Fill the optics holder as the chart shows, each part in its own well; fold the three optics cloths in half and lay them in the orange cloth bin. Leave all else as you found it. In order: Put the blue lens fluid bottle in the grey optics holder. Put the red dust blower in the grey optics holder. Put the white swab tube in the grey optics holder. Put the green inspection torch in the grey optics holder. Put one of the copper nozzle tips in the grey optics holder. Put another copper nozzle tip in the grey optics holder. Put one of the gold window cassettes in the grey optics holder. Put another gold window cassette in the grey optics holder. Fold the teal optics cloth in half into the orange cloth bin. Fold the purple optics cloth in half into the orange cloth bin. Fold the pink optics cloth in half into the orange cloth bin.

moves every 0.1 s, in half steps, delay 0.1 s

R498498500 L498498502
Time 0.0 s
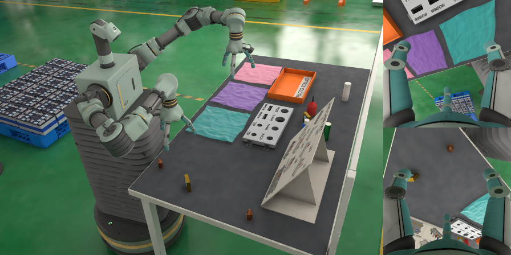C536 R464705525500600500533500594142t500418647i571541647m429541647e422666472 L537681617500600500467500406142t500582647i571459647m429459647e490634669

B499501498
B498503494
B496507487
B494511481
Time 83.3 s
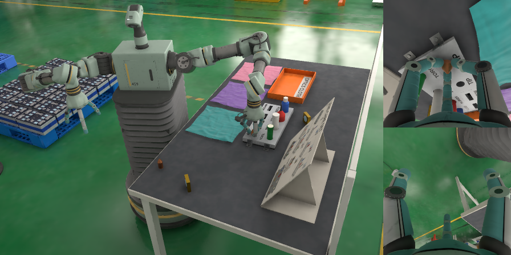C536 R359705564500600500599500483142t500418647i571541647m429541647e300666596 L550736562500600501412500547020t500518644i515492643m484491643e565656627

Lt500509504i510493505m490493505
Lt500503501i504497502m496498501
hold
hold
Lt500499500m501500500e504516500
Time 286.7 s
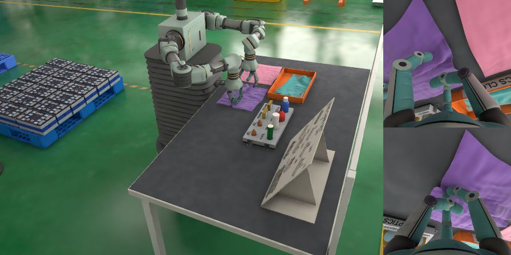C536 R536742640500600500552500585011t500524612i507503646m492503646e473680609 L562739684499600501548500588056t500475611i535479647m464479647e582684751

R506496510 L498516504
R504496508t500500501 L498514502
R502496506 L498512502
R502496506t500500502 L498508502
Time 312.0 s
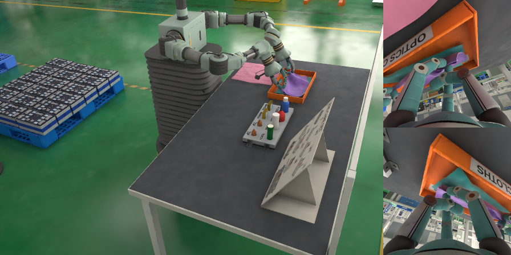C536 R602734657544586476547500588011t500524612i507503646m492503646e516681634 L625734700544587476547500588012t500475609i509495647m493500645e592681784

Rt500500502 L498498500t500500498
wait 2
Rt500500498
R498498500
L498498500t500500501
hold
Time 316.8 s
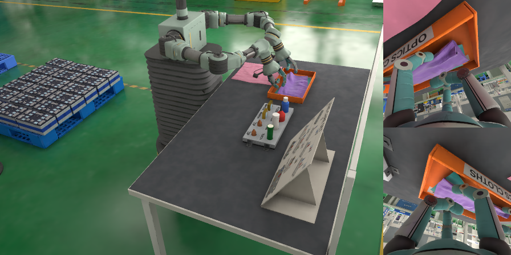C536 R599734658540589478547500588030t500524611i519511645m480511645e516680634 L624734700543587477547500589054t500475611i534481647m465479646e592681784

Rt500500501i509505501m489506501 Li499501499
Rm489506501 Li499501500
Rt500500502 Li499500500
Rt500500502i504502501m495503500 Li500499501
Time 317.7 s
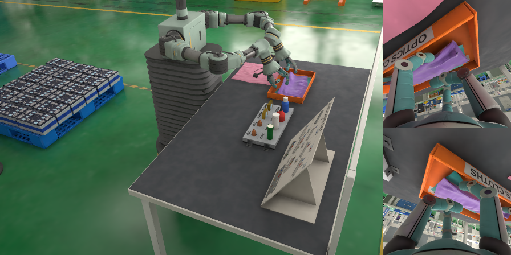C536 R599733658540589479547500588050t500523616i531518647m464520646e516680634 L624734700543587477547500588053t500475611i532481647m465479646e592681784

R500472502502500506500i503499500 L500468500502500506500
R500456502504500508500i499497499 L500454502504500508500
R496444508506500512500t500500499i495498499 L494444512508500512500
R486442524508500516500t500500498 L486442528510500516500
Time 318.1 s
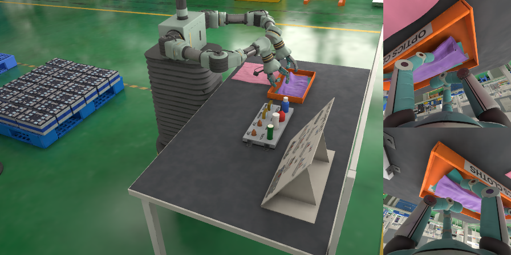C536 R599729659537591480547500588052t500523616i534518647m464520646e517676635 L624730700540589478547501588053t500475611i532481647m465479646e592677783

R474450540510500518500t500500497 L476448546510500518500
R462464556510498518500t500500497 L467464560510500520500
R455478564510500518500t500500497i499500500 L461478570510500520500
R451486568510500518500 L457486574510500518500
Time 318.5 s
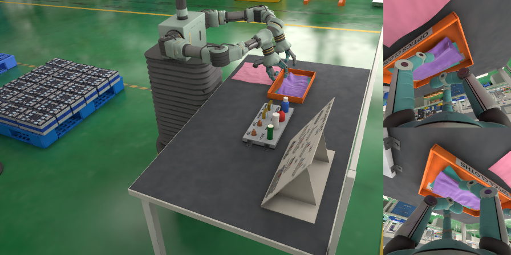C536 R596722665528595485547500588050t500523613i530517647m464520646e519670637 L621723707531594483547500588053t500474611i532481647m465479646e592671788

R449492570510500518500 L455490576510500518500
R449492570508500516500 L455492576510500518500
R447498568508500516500 L455494574510500518500
R449504568510500518500t500500501 L453498574510500518500
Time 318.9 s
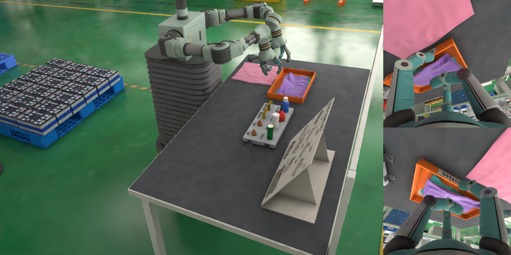C536 R588721676519598489547500588050t500523611i530517647m464520646e521668640 L614722719522597488547500588053t500475611i532481647m465479646e592669797

R447514566510500518500 L451506572510500518500
R449524562508500516500t500500502 L451514570510500516500
R449534558508500514500t500500502 L449522566508500516500
R454544552506500512500t500500503 L449530562508500514500
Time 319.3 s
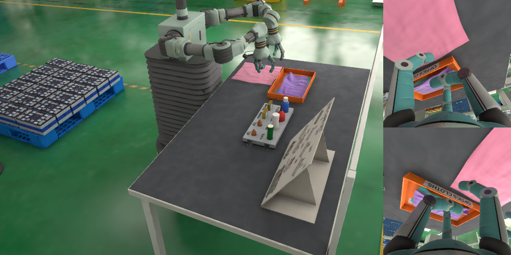C536 R580724686511599494547500588050t500523613i530517647m464520646e523671642 L607723731513599493547500588053t500475611i532481647m465479646e592670806

R456552548506500510500t500500503 L447538558508500514500
R458556544506500510500 L450544554508500514500
R460556540506500508500 L452544550506500512500
R464552536504500508500 L456542544506500512500
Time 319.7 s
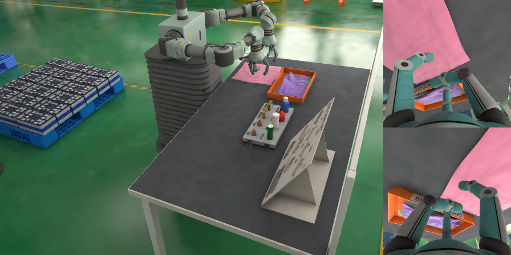C536 R573732694505600497547500588050t500523616i530517647m464520646e524678643 L599729740505600497547500588053t500475611i532481647m465479646e590674813

R468544530504500506500 L462534536504500510500
R474536524504500506500 L470528528504500508500
R480526518 L476520522504500506500
R484518514 L482514514
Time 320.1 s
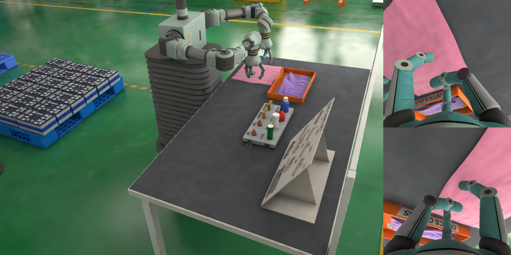C536 R569740699501600499547500588050t500523616i530517647m464520646e525683644 L593735746500600499547501588053t500475611i532481647m465479646e590677817

R490510508 L488508510
hold
Rt500500499
Rt500500498
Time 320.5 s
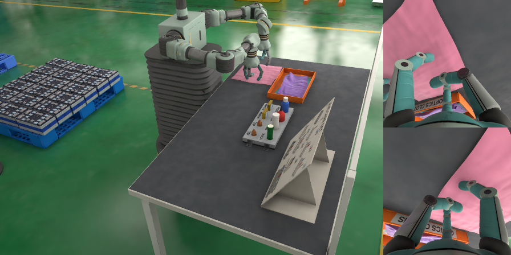C536 R567742700500600500547500588050t500523616i530517647m464520646e525684644 L592737748499600500547500588053t500475611i532481647m465479646e589678818

Rt500500499
hold
Rt500500501
Rt500500501
Ri508505500m498501500
hold
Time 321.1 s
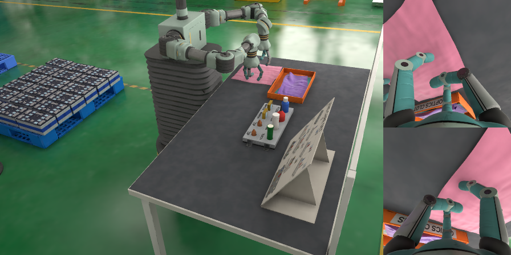C536 R567742700500600500547500588050t500523616i530517647m464520646e525684645 L592737748499600500547500588053t500475611i532481647m465479646e589678818

Ri507504500m499501500
hold
hold
Rt500500499
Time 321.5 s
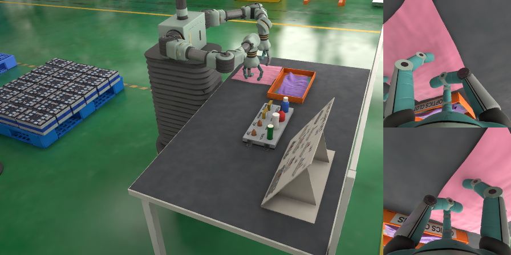C536 R567742700500600500547500588057t500523616i537521647m463521646e525684644 L592737748499600500547500588053t500475611i532481647m465479646e589678818

Rt500500497
Rt500499498
Rt500499498
Rt500500497
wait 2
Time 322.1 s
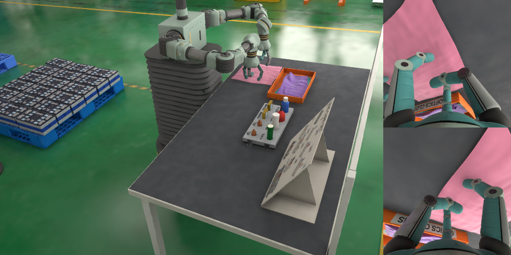C536 R567742700500600500547500588056t500523612i537522647m463521646e525684644 L592737748499600500547500588053t500475611i532481647m465479646e589678818

hold
Rt500500501
R496500500
Rt500500502
R496502500t500500502
R498502500t500500502
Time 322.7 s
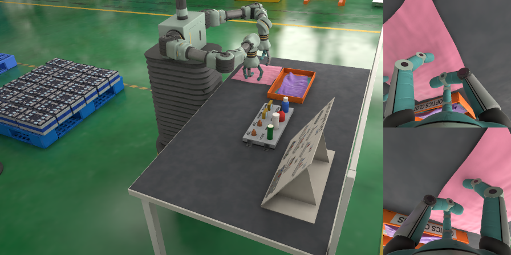C536 R567742700500600500547500588057t500523612i537522647m463521646e525684644 L592737748499600500547500588053t500474611i532481647m465479646e589678818

R498504500t500500503
R498504500t500500503
R498504500
Rt500500498
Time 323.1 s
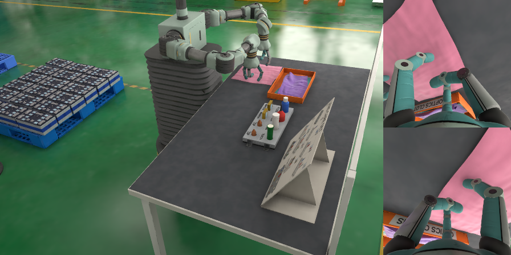C536 R567743700500600500547500588057t500523616i537522647m463521646e525685645 L592737748499600500547500588053t500475611i532481647m465479646e589678818

hold
R498502498t500500497
hold
hold
hold
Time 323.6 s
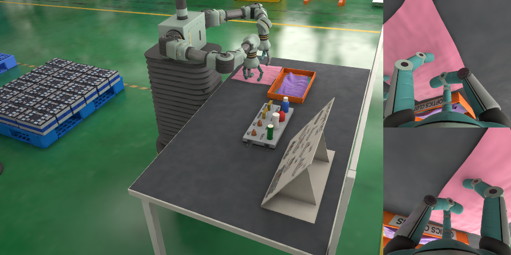C536 R567743700500600500547500588057t500523613i537521646m463521646e525685644 L592737748499600500547500588053t500475611i532481647m465479646e589678818

Rt500500501m509495500
Rt500500502m506497502
Rt500500503m506497503
Rm506496502
Rt500500498m506496502
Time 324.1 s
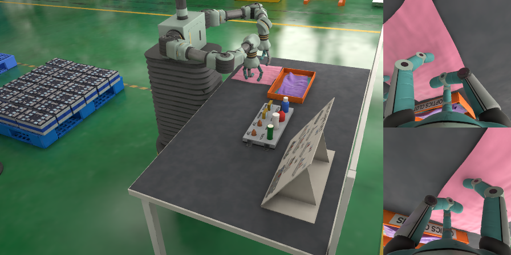C536 R568742700502600500547499588055t500523616i538522647m466520649e525685644 L592737748499600500547500588053t500475611i532481647m465479646e589678818

R494506500500500504500m506496502
Rm507496502
Rm508495501
Rm510495500
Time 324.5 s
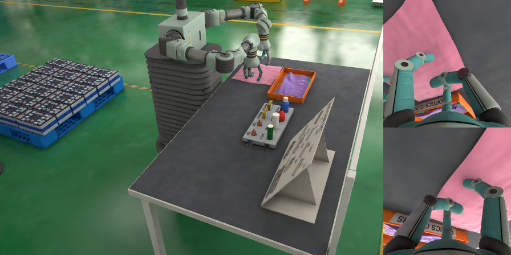C536 R568742700502600500547499588054t500523613i538522647m467519651e525685644 L592737748499600500547500588053t500475611i532481647m465479646e589678818

R492510498t500500501m511494500
Rm511494499
Rt500500502m512494499
Rt500499502m512493498
Rt500499502m512493498
Rm512493498
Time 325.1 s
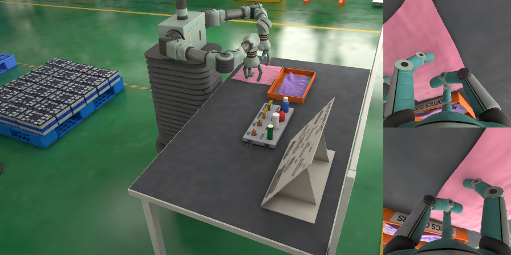C536 R568742700503600500547499588053t500523615i538522647m469518652e524685644 L592737748499600500547500588053t500475611i532481647m465479646e589678818

R490508500t500500501
R488506500t500501499
Rt500501498m512493498
hold
R490506498t500500499m513493498
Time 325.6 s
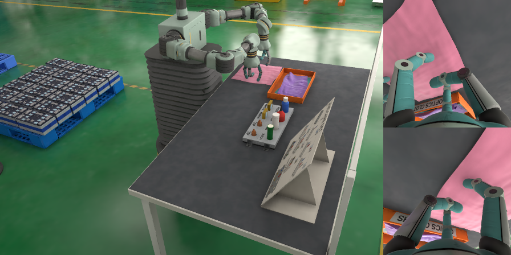C536 R568742700502600500547499588053t500523615i538522647m469518652e525685644 L592737748499600500547500588053t500475611i532481647m465479646e589678818

Rt500499497
R490504498t500499498m513493498
Rt500499497m513492497
Rt500500498m513492497
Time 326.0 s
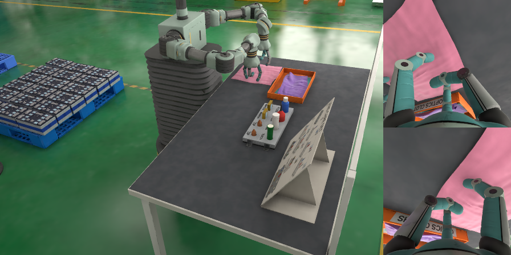C536 R568742700502600500547499588050t500523612i538522647m472516652e525684644 L592737748499600500547500588053t500475611i532481647m465479646e589678818

Rm513492497
R494504500m512493497
Rm512493497
R494504500t500500501m512493497
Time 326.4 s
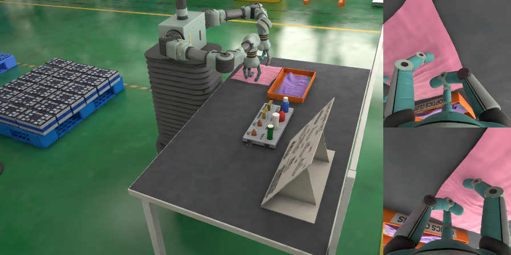C536 R568742700501600500547500588043t500523610i538522647m481511650e525684644 L592737748499600500547500588053t500475611i532481647m465479646e589678818

Rm511493496
Rt500500502m509494497
Rt500500502
Rt500500502
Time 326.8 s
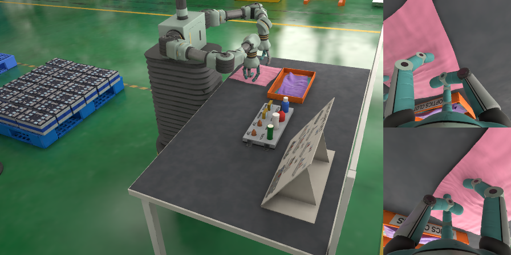C536 R567742700500600500547500588036t500523612i538522647m490505647e525685645 L592737748499600500547500588053t500475611i532481647m465479646e589678818

Rt500500502m502499499
Rt500500503
Rt500500503
hold
R494492500500502500500
R488488500
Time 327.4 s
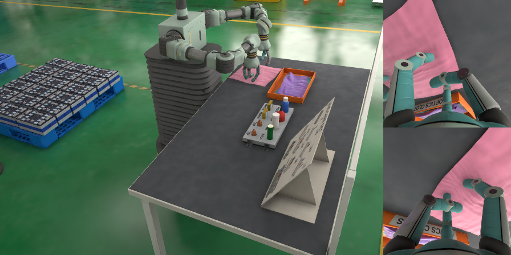C536 R567743700500600500547500588034t500523616i538522647m493504646e525685645 L592737748499600500547500588053t500475611i532481647m465479646e589678818

R482486502500506500500
R478490502500508500500
R476494504500510500500
R476498504500510500500
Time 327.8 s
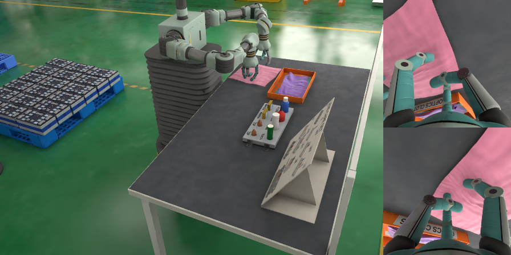C536 R565741701499600500551500586034t500523616i538522647m493504646e524684644 L592737748499600500547500588053t500475611i532481647m465479646e589678818

R476498504502510500500
R476498502502510500500
R482498502500508500500
R488498500
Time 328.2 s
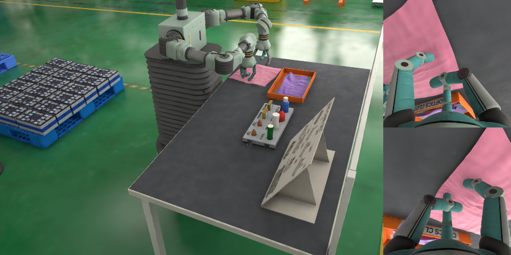C536 R561741701499600501555500584034t500523616i538522647m493504646e523686642 L592737748499600500547500588053t500475611i532481647m465479646e589678818

R494498500
hold
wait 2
Rm494504500
hold
